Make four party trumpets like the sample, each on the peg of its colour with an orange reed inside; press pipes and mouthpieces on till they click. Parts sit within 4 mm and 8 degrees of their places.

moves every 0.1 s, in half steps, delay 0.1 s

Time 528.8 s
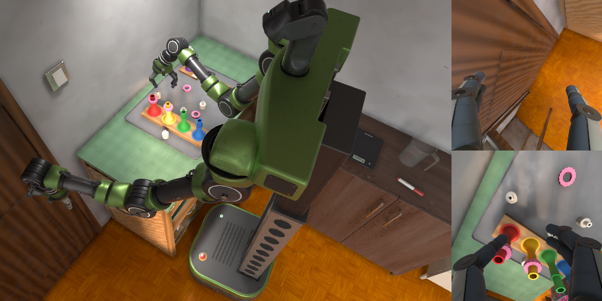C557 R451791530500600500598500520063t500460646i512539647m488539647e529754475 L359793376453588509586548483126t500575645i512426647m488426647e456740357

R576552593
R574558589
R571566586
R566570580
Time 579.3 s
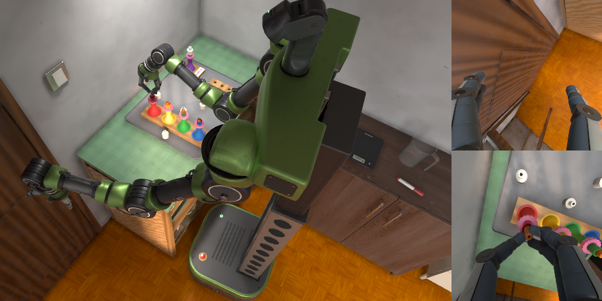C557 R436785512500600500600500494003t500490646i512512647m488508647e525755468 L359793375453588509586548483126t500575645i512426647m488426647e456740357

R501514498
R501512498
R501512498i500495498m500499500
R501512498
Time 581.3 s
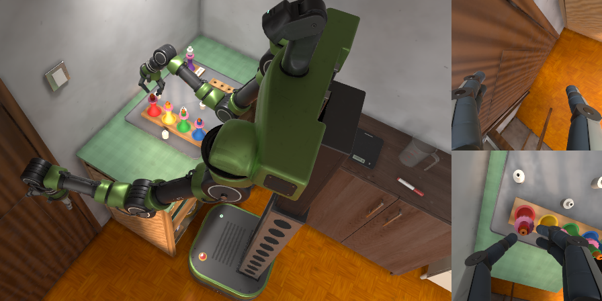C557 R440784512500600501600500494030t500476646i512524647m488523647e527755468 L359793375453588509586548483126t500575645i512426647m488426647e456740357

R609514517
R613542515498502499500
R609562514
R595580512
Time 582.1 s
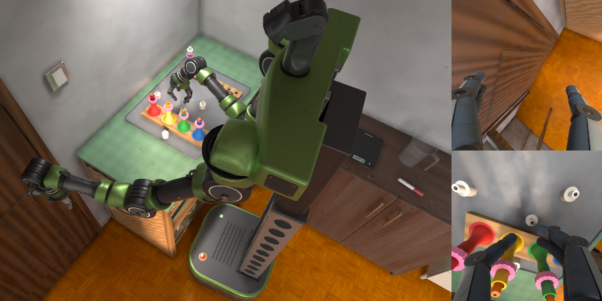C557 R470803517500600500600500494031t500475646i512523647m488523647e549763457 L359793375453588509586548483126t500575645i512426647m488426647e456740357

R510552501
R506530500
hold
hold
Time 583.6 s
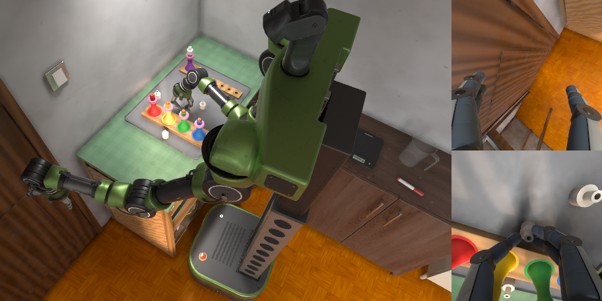C557 R472817517500600500600500493015t500484646i512515647m488515647e551763455 L359793376453588509586548483126t500575645i512426647m488426647e456740357

Rt500506500i500494500m500494500
R503498500t500506500i500494500m500494500
R503492500t500503499i500498499m500498499
R503478500t500506497i500496498m500496498
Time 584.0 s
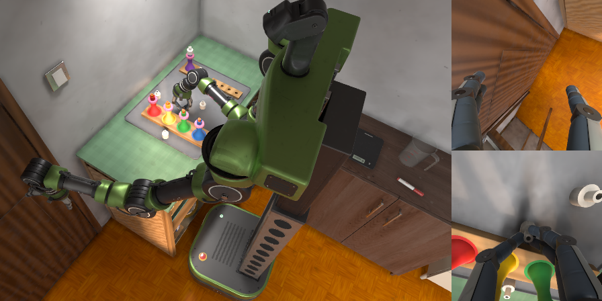C557 R472817517500600500600500494005t500488647i512511648m488510648e551763455 L359793375453588509586548483126t500575645i512426647m488426647e456740357

R503458497m500496497
R502428494i500496498
R502402488
R504386480
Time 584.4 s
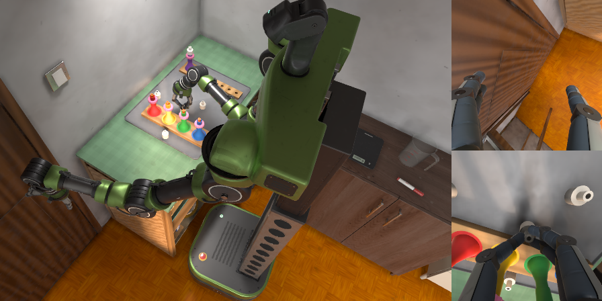C557 R472811517500600500600500494004t500489646i512511647m488511647e551763455 L359793376453588509586548483126t500575645i512426647m488426647e456740357

R506380468
R509384452
R509390440
R511404425
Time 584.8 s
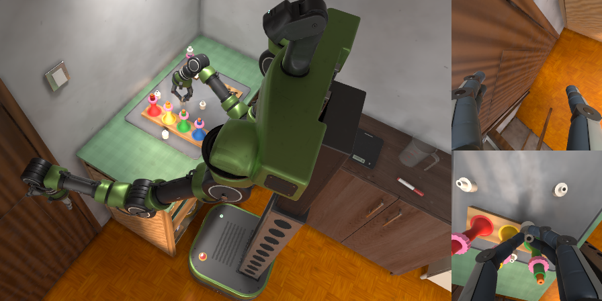C557 R472791512499600500600501494004t500490646i512511647m488511647e551763455 L359793375453588509586548483126t500575645i512426647m488426647e456740357

R511420415
R511446415
R512472424
R510500445
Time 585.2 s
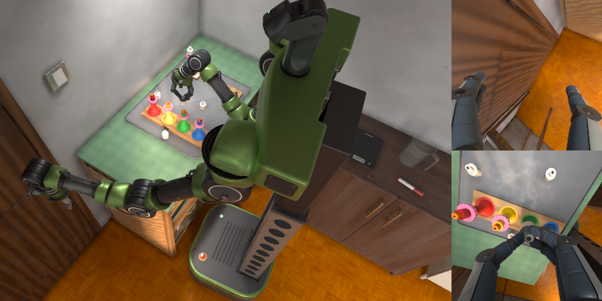C557 R474777499500600500600500494004t500490646i512511647m488511647e553763452 L359793375453588509586548483126t500575645i512426647m488426647e456740357

R506516468
R503518487
hold
hold
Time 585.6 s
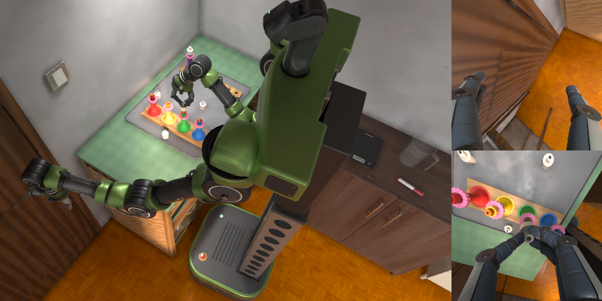C557 R475778491500600500600500493004t500490646i512511647m488511647e556764449 L359793375453588509586548483126t500575645i512426647m488426647e455740357

hold
hold
R501504498
R501510498
R501516498
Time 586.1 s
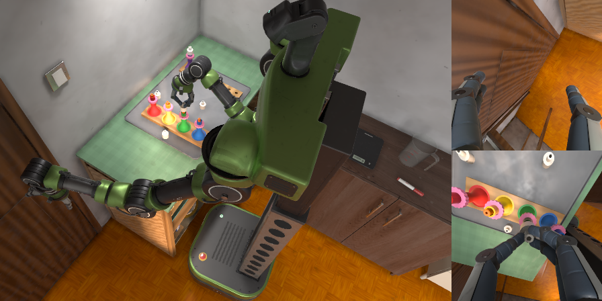C557 R475779491500600500600500494004t500490646i512511647m488511647e557764449 L359793375453588509586548483126t500575645i512426647m488426647e455740357

R503520500
R503522500
R501524498
R501526498
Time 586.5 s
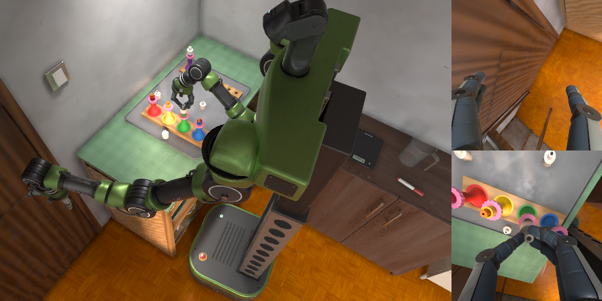C557 R475782491500600500600500494004t500490646i512511647m488511647e558764448 L359793375453588509586548483126t500575645i512426647m488426647e455740357

R501526498
R501528498
R503530500
R503528500
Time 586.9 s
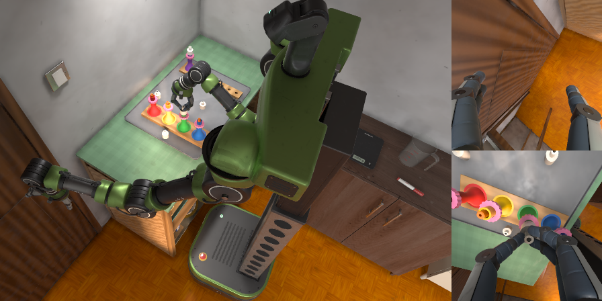C557 R474785491499600500600501493003t500490645i512510646m488510646e559764447 L359793375453588509586548483126t500575645i512426647m488426647e455740357

hold
R504514498
R504508498
R503502500
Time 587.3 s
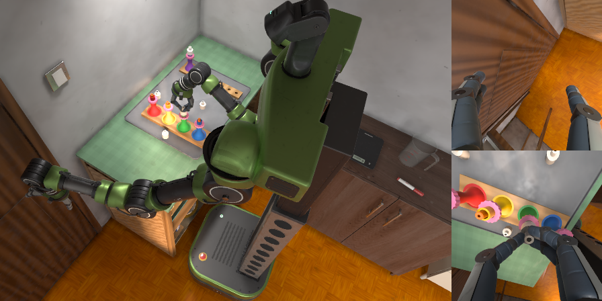C557 R474786491499600500600501493003t500490645i512510646m488511646e559764447 L359793375453588509586548484126t500575645i512426647m488426647e455740357

R503498500
hold
R504498498
hold
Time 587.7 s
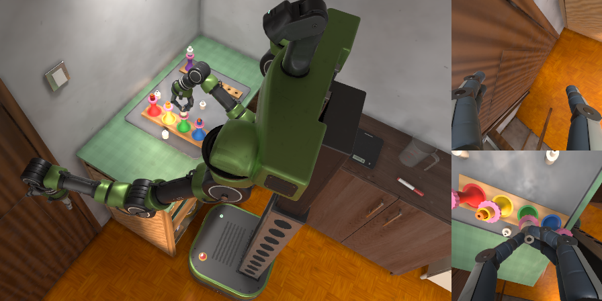C557 R474786491500600500600500494004t500490645i512511647m488511646e559764447 L359793376453588509586548483126t500575645i512426647m488426647e455740357

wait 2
R503498500t500503499i500497499m500496499
Rt500501500i500499500m500499500
Rt500499500i500501500m500501500
R503496500t500498500i500502500m500502500
R503494500t500497500i500504500m500504500
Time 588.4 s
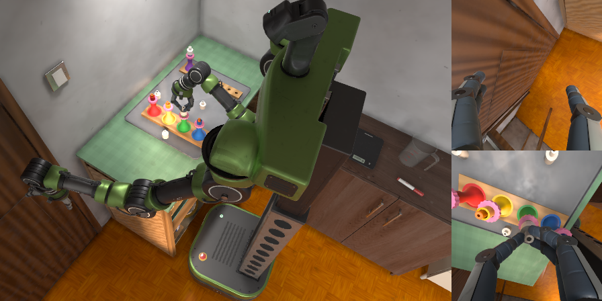C557 R474786491500600500600500494005t500489646i512511647m488511647e559764447 L359793375453588509586548483126t500575645i512426647m488426647e455740357

R500488500500498500500t500496500i500505500m500505500
R498474499500494500500t500488500i500511500m500511500
R494460495500490500500m500509500
R478452486500484500500
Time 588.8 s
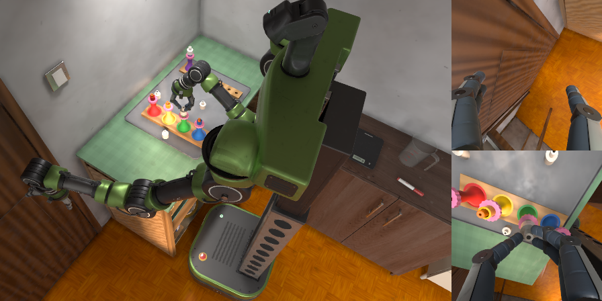C557 R474784491500600500600500495016t500484646i512517647m488517647e558764448 L359793375453588509586548483126t500575645i512426647m488426647e455740357

R458458475500480500500
R439486464500474500500
R428520455500472500500
R428558455499468502500
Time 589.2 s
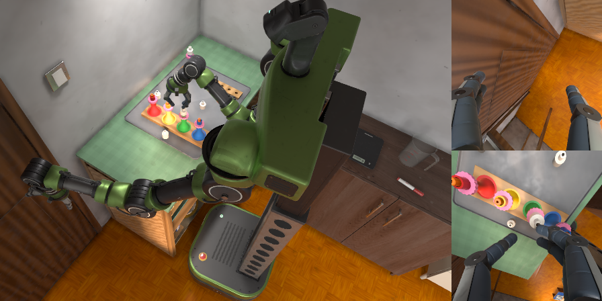C557 R468777487500600500600500506031t500476646i512523647m488523647e552763452 L359793375453588509586548483126t500575645i512426647m488426647e455740357

R437586460499466502500
R451606469499464502500
R464616477499464502500
R480612486500468503500
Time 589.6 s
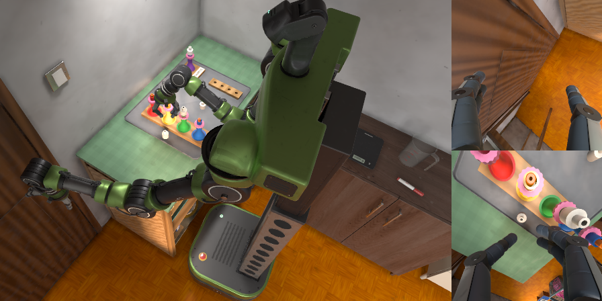C557 R456790480501600500597499526031t500476646i512524647m488523647e548763452 L359793375453588509586548483126t500575645i512426647m488426647e456740357

R491602492500472503500
R497580497500480503500
R500558500500486500500
R501532498
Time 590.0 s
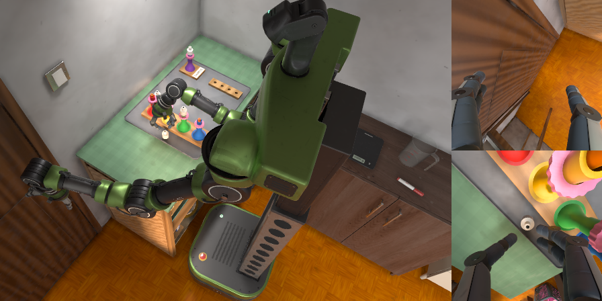C557 R453808479500600500591500542031t500476646i512524647m488523647e548763452 L359793375453588509586548483126t500575645i512426647m488426647e456740357

hold
hold
hold
hold
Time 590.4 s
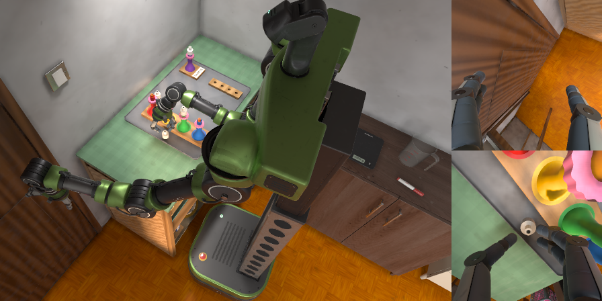C557 R453812478500600500589500545031t500476646i512524647m488523647e548763452 L359793375453588509586548483126t500575645i512426647m488426647e456740357

R503514503500500503500t500506500i500494500m500494500
R503528503
R503532503t500506500i500494500m500494500
R502524501t500506500i500494500m500494500
R503514500t500506500i500494500m500494500
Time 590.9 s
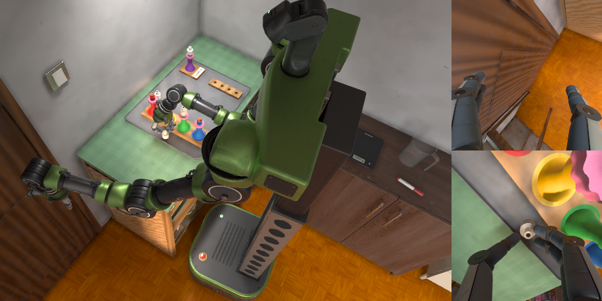C557 R453816479500600500589500545020t500481646i512518647m488518647e549763452 L359793375453588509586548483126t500575645i512426647m488426647e456740357

R503506500t500506500i500494500m500494500
Rt500506500i500494500m500494500
Rt500506500i500494500m500494500
Rt500501499i500496499m500497499
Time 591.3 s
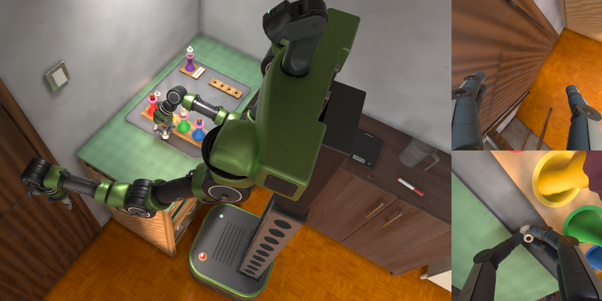C557 R453817479499600500589501545008t500487646i512512647m488512647e549763452 L359793375453588509586548483126t500575645i512426647m488426647e456740357

R502492501t500504498i500497498m500497498
R502478501t500505497i500496498m500496498
R502458501i500496498
R502430504t500506498
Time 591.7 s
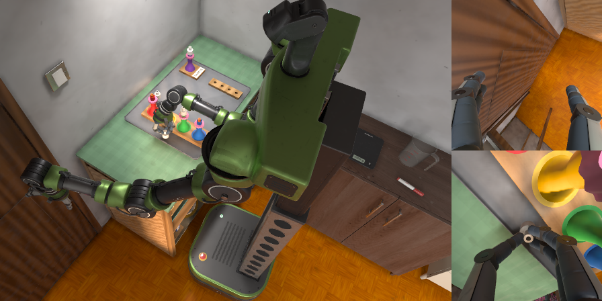C557 R453816479499600500589501545005t500488646i512511647m488510647e549763452 L359793375453588509586548483126t500575645i512426647m488426647e456740357

R504406508
R504390517
R506384526
R508384541
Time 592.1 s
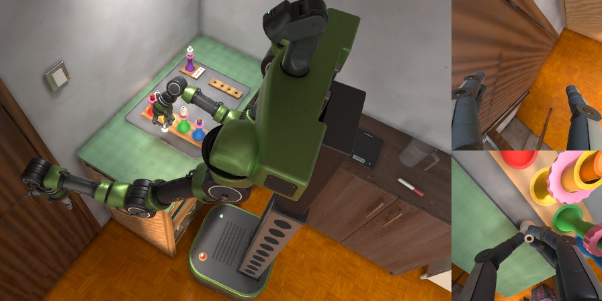C557 R453802480499600500589501545004t500489645i512511647m488510647e547763453 L359793375453588509586548483126t500575645i512426647m488426647e456740357

R509388552
R510402566
R512418576
R511444577
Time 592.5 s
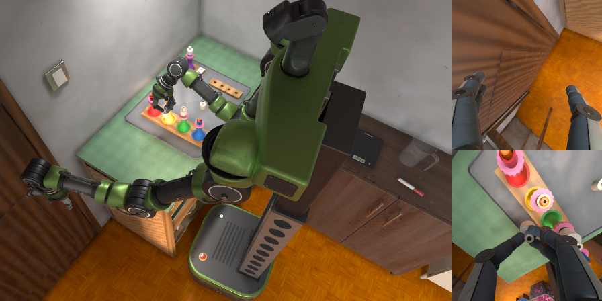C557 R454783488499600500589501545004t500489645i512511647m488511647e541761458 L359793375453588509586548483126t500575645i512426647m488426647e456740357

R511470570
R508498549
R505514528
R502516513
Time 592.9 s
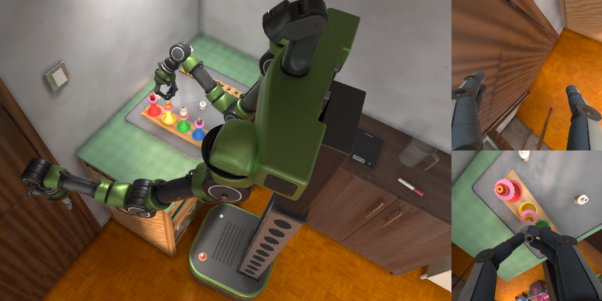C557 R456777500499600500589501545004t500489645i512511647m488511647e536759464 L359793376453588509586548483126t500575645i512426647m488426647e456740357

hold
R503502500
hold
hold
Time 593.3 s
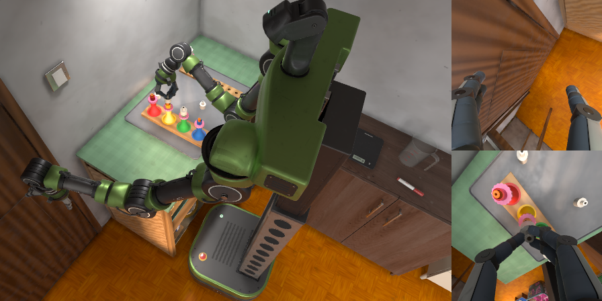C557 R456779502499600500589501545004t500489645i512511647m488511647e536759464 L359793375453588509586548483126t500575645i512426647m488426647e456740357

hold
R500502497
R500506497
R500512497
R500518500
R500522500
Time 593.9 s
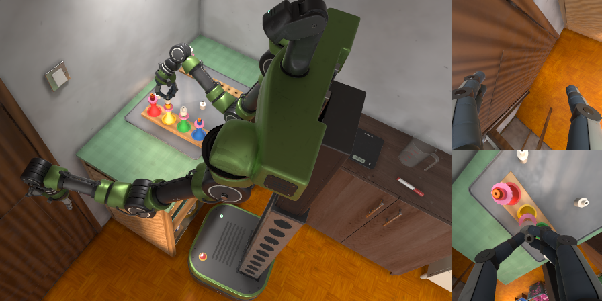C557 R456780502499600500589501545004t500489645i512511647m488511647e536759464 L359793375453588509586548483126t500575645i512426647m488426647e456740357

R501524498
R500526497
R500526497
R501526498
